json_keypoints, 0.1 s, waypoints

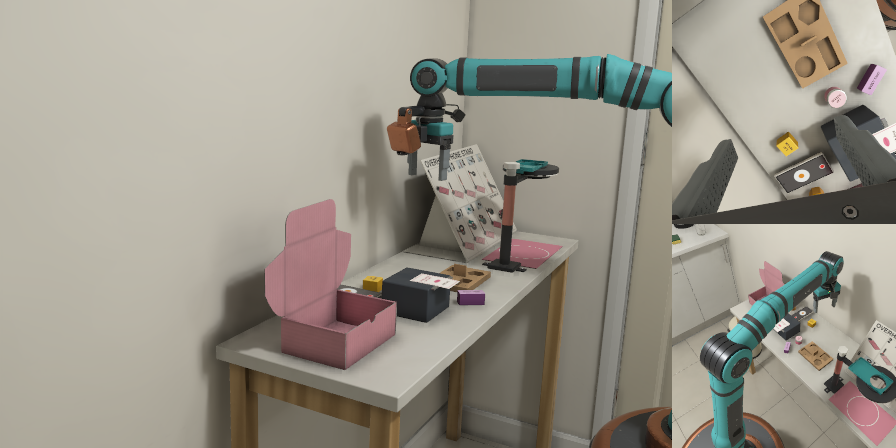R 624 370 271, 0 -1 -100, -99 -10 0, 84. Camera -632 1548 558, 79 -57 -24, -58 -81 2
{"arm": {"points": [623.9, 370.6, 390.8, 675.6, 375.0, 270.7, 571.8, 364.6, 270.9]}}

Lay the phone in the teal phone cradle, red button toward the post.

{"arm": {"points": [619.4, 435.7, 332.2, 661.8, 465.8, 212.1, 576.6, 405.6, 212.3]}}
